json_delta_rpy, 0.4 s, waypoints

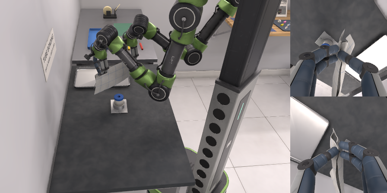R 434 158 232, 0 0 -100, -100 7 0, 0, tips 0 -9 143, 12 9 145, -12 9 145. L 449 361 232, -1 0 -100, 100 -7 -1, 0, tips 0 6 143, 12 -8 145, -12 -7 145. Base. Camera -430 1092 949, 49 -62 -61, -76 -65 5

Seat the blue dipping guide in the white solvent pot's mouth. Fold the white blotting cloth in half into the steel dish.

{"right": {"position": {"x": -0.5, "y": 0.5, "z": 0.1}, "rotation": {"roll": -0.1, "pitch": 0.0, "yaw": 0.0}, "thumb": {"thumb_x": 0.0, "thumb_y": 6.5, "thumb_z": -2.9}, "index": {"index_x": 0.0, "index_y": -4.8, "index_z": -1.9}, "middle": {"middle_x": 0.0, "middle_y": -4.8, "middle_z": -1.9}}, "left": {"position": {"x": -0.5, "y": 0.7, "z": 0.0}, "rotation": {"roll": -0.1, "pitch": -0.1, "yaw": 0.0}, "thumb": {"thumb_x": 0.0, "thumb_y": -4.6, "thumb_z": -2.4}, "index": {"index_x": 0.0, "index_y": 4.8, "index_z": -2.0}, "middle": {"middle_x": 0.0, "middle_y": 4.0, "middle_z": -1.4}}, "base": {"forward": -0.1, "left": -0.2, "turn_left": 0.1}}
